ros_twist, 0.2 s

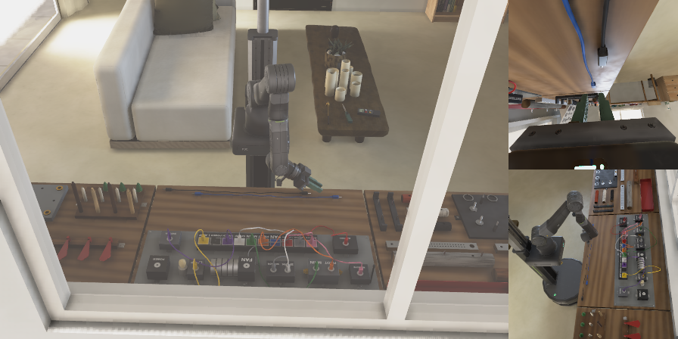R 402 247 56, 2 82 -58, -100 2 0, 19. Base. Camera 1991 12 1422, -78 -2 -63, -3 100 0

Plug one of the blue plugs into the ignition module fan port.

twist: {linear: {x: 0.001, y: 0.108, z: -0.038}, angular: {x: 0.00, y: 0.00, z: 0.04}}
gripper: {position: 0.019}
cmd_vel: {linear: {x: 0.000, y: 0.000}, angular: {z: 0.00}}
